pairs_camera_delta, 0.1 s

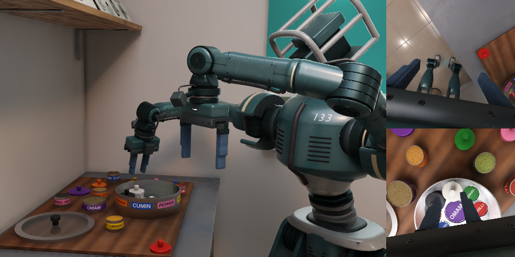R -189 140 1474, -21 92 33, 73 -8 68, 36. L 20 63 944, -3 99 16, -61 -14 78, 110. Base. Camera 1361, 3 -99 -15

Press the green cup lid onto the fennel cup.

R: position x=-16 y=-4 z=+43 rotation rx=-2.7 ry=+1.9 rz=-2.4 | L: position x=+0 y=+0 z=+0 | base forward=+0 left=+0 turn_left=+0.0
